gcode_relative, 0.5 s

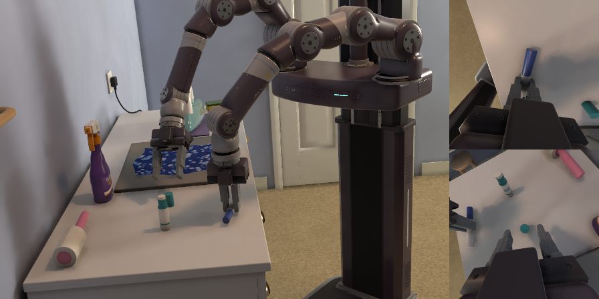R 590 -184 81, 53 35 -77, 50 -87 -5, 54. L 553 7 23, -7 -5 -100, 52 -86 0, 16. Camera 1481 937 608, -67 -67 -32, -69 72 -8

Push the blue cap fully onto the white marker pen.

T1 G91 G1 X2.1 Y1.8 Z-6.6 A-1.1 B-2.6 C2.8 S53.9
T2 G91 G1 X1.2 Y0.7 Z-5.0 A-0.1 B0.0 C0.1 S0.1
